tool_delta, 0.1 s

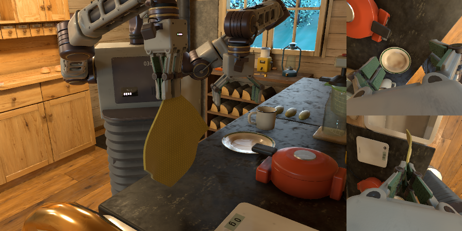R -15 170 640, 2 99 -12, -75 10 66, 3. L 188 277 879, 0 100 0, -99 0 -12, 112. Camera 1383, -1 34 94, 100 3 0

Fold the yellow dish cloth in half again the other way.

R504492502502501518497 L500500500500500500500
